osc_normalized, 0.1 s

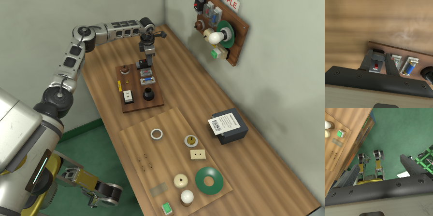R 352 -196 331, 0 0 -100, 0 -100 0, 110. L 224 722 58, 0 0 -100, 43 -90 0, 33. Base. Camera 499 -152 933, -13 55 -82, 98 22 -1

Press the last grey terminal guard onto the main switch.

[0.000, 0.000, 0.000, 0.000, 0.000, 0.000, -1.00, 0.002, 0.000, -0.016, 0.000, 0.000, 0.000, 1.00, 0.000, 0.000, 0.000]
